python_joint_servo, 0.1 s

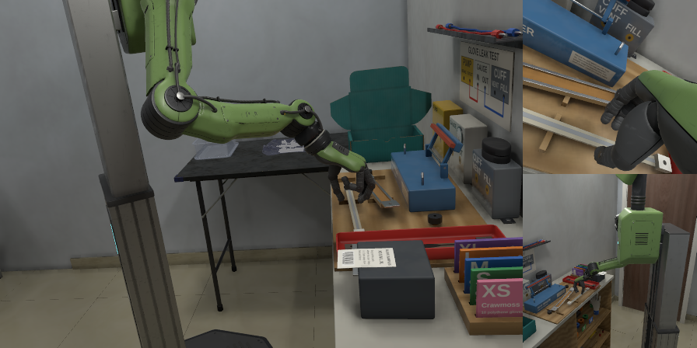R joints -26 35 109 -56 64, 345 -372 916, 4 5 -100, 77 -63 0, 30, tips 15 24 124, 24 69 125, 6 69 125, -10 40 66. Torso joints 905. Base. Camera -188 -1217 1317, 34 89 -31, 91 -39 -12
arm.servo_j([-0.454, 0.605, 1.902, -0.979, 1.108])
arm.gripper.move(0.030)
arm.move_thumb(0.015, 0.024, 0.124)
arm.move_index(0.024, 0.069, 0.125)
arm.move_middle(0.006, 0.069, 0.125)
arm.move_ring(-0.010, 0.040, 0.066)
torso.move(0.905)
base.move(0.000, 0.000, 0.000)

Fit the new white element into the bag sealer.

arm.servo_j([-0.446, 0.588, 1.850, -0.921, 1.118])
arm.move_index(0.024, 0.069, 0.126)
arm.move_middle(0.006, 0.070, 0.125)
